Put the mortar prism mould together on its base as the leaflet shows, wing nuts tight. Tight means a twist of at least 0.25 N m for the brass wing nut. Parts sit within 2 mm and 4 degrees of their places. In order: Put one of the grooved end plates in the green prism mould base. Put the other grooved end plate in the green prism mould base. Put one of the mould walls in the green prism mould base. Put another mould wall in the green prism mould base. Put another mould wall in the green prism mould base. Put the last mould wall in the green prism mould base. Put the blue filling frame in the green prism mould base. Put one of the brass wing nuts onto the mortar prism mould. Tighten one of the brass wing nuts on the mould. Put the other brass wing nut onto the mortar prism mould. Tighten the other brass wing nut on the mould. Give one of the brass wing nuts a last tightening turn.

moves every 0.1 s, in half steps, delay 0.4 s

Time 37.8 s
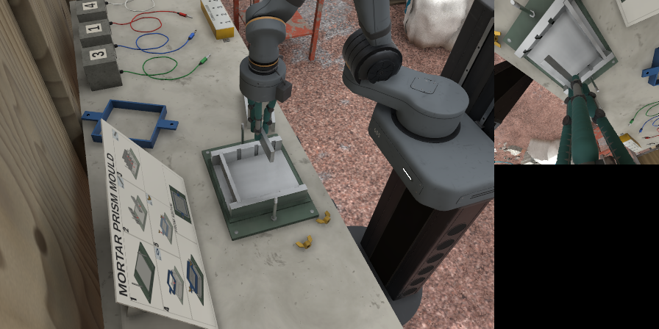C550 R506683434499600501405500470017e545565441

R500516500e488514501
hold
hold
hold
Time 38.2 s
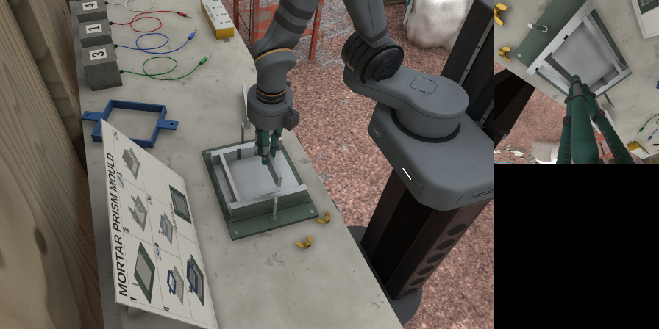C550 R509695426500600501404500471017e537569435

R500502500
R500508500
R500510500
R500508500e497512502
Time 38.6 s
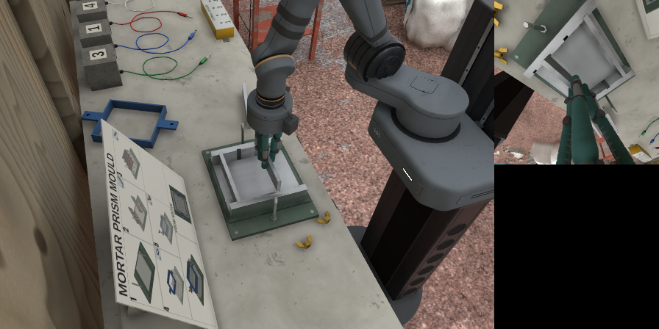C550 R509697426500600501404500471017e536571435

hold
hold
hold
hold
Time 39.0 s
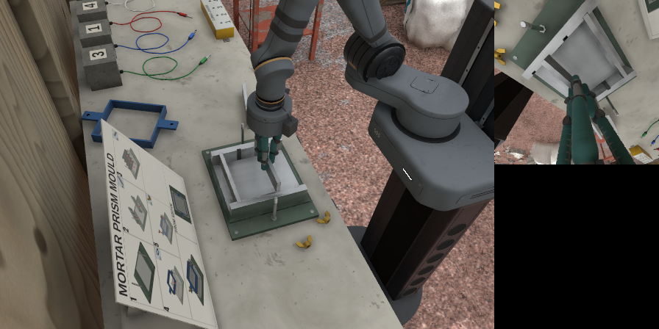C550 R509699426500600501404500471017e534573435

R500506500
R500516500
R500524500
R500526500
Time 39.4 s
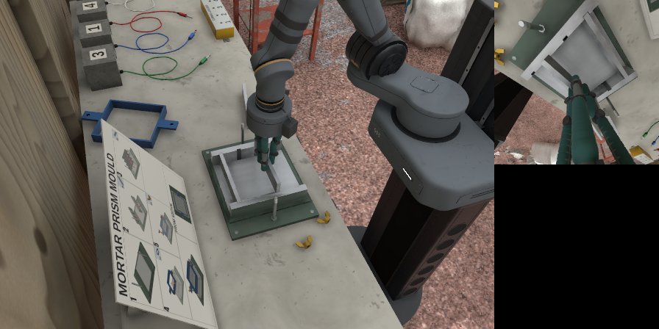C550 R509700426500600501404500471017e534573435

R500524500
R500520500
R500514500
R500510500
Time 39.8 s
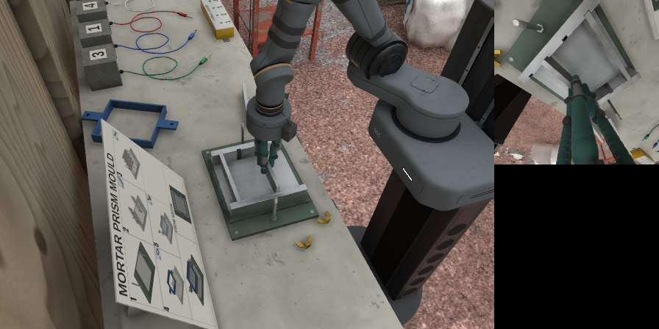C550 R509703426500600501404500471017e531575434

hold
hold
R500498500
hold
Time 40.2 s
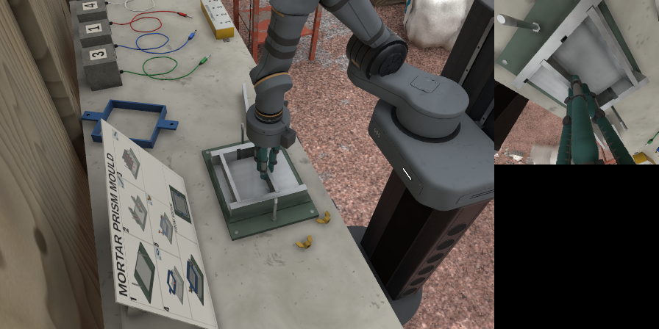C550 R509708426500600501404500471017e527579433

hold
hold
R500500500500500500518
hold
